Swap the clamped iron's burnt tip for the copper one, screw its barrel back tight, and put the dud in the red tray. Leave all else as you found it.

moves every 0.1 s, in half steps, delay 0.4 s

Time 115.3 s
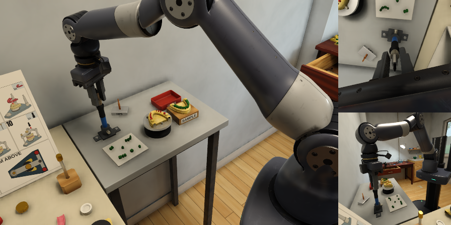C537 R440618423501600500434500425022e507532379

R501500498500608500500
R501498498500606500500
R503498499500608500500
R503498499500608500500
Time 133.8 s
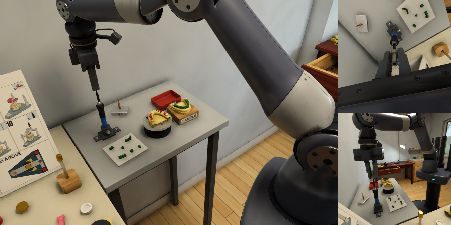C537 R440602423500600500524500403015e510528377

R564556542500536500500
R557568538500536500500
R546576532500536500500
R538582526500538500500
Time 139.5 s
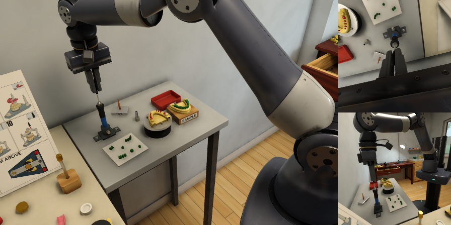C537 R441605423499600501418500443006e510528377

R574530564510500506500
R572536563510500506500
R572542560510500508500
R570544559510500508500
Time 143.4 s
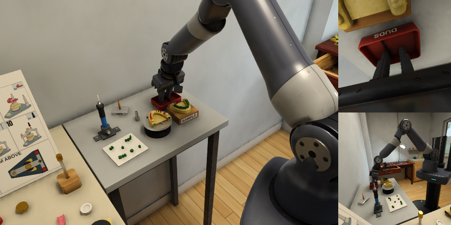C537 R488647466481594528418500443022e530530400

R443450480485500490500
R416460474485500490500
R401476468485500490500
R397488468485500490500
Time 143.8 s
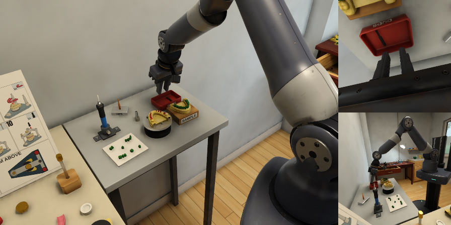C537 R486637466483595525418500443022e532527397

R397500468484500491500
R404508467484500491500
R428514474484500491500
R452516483485500490500
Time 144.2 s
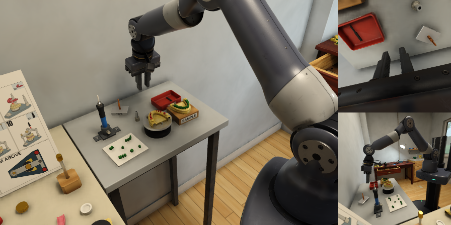C537 R465629459492599513418501443022e519533395

R477510492
hold
R503496499499500502500
hold
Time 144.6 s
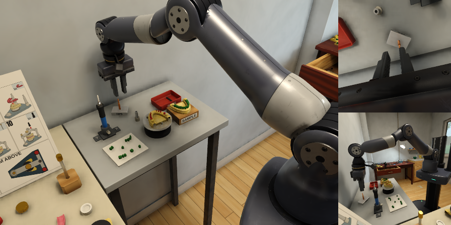C537 R448632454500600501418501443022e507550397

hold
hold
hold
R503500499
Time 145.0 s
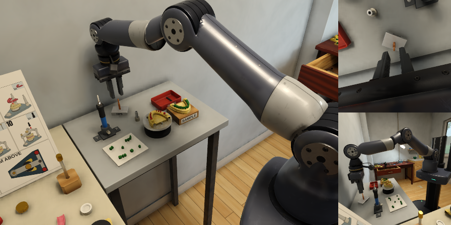C537 R447632453501600500418500443022e506552397

hold
R503498499
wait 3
R503524499
R503550499
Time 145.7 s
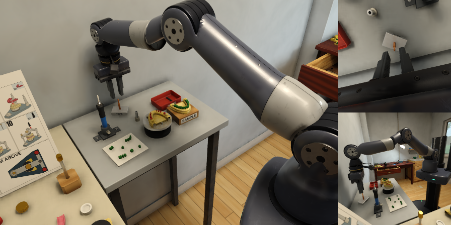C537 R447632453500600499418500443022e507552397

R503558499
R503546499
R503526499
hold
hold
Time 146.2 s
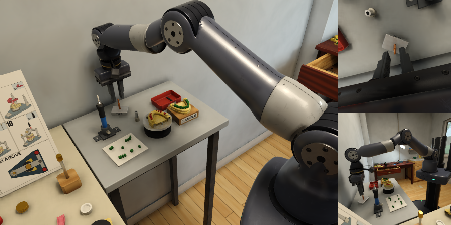C537 R448640453501600499418500443022e506555398

R501498498500500500478
hold
hold
R500498500
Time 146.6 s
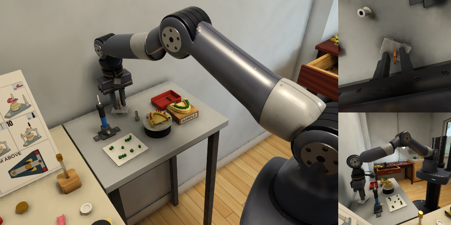C537 R448645453500600499418500443022e505557399

hold
R501500498
hold
hold
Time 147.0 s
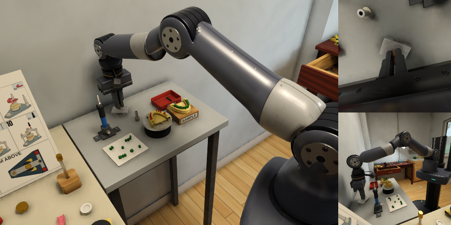C537 R448645453501600499418500443006e505557399

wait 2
R501496498
R501482498
R501464498
R499450493
R498442483
R494430465
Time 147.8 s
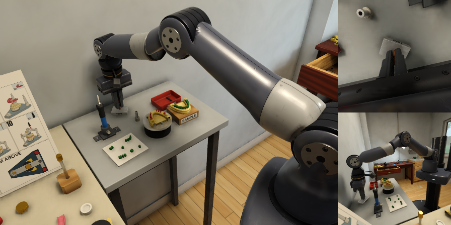C537 R447644453501600499418500443006e505557399

R490420449
R486418435
R485422432
R484426429
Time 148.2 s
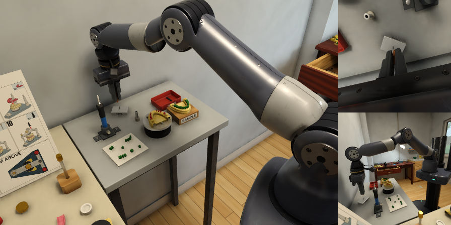C537 R447633451500600500418500443006e506552397

R485430428
R487442433
R489458446
R493484467
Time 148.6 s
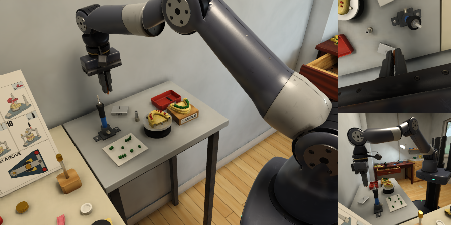C537 R443616437500600500418500443006e508539388

R498504483
hold
R502500497
hold
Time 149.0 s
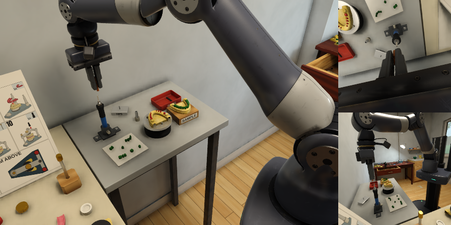C537 R440605424501600500418500443006e509530379

hold
R502500501
R502502501
R502504501
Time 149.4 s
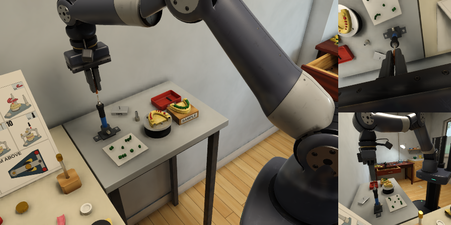C537 R440606423501600499418500443006e509529378

R502506501
R502510501
R503510499
R503510499
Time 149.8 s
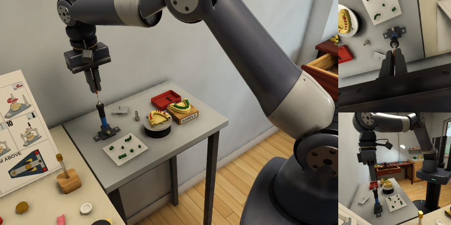C537 R440607423501600500418500443006e509530378

R503510499
R503512499
R503510499
R503510499
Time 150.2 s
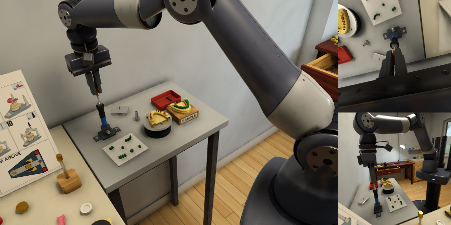C537 R440609423501600500418500443006e509530378

R503510499
R503510499
R503508499
R503504499
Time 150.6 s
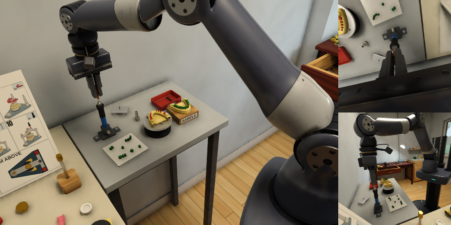C537 R440612423500600500418500443006e508531379

hold
hold
R503498499500500500522
hold
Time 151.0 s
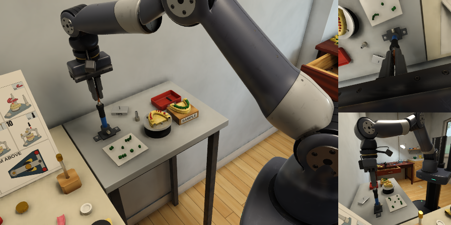C537 R440614423500600500418500443006e508531379

hold
hold
hold
hold
R500496500
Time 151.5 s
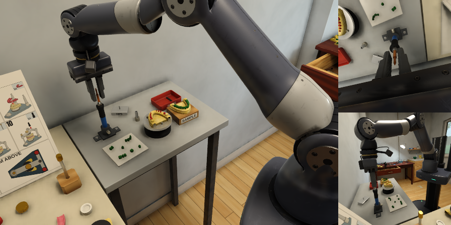C537 R440614423501600500418500443024e508531379

R500476500
R503454499
R504436500
R507436504
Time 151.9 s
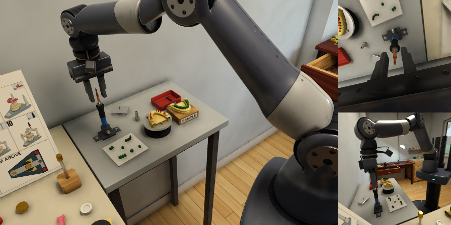C537 R440614423501600500418500443028e508531379

R517456511
R531480519
R545512530
R557538538
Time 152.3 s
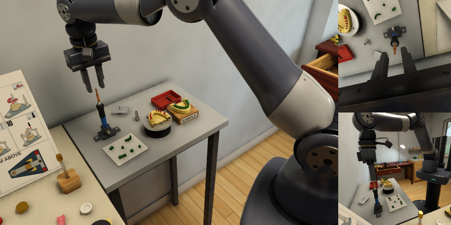C537 R440602423500600500418500443028e510529378

R559558542
R558570539
R553582536
R547586531503500499500
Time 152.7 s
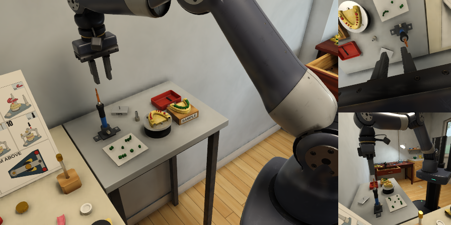C537 R449604429501600499418500443028e514526380

R537588525
R529586518
R519572511
R511552504
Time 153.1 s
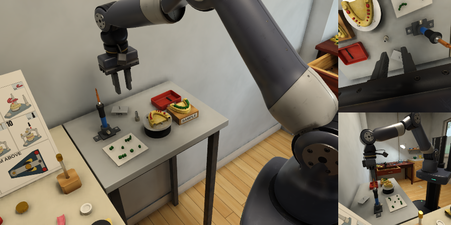C537 R459619437501600499418500443028e517527384

R504526500
R503508499
hold
hold
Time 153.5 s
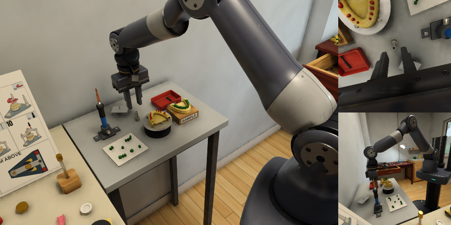C537 R464636440501600500418501443028e516532390

R501522498
R502548497
R502556497
R501544498499498502500
R503524499
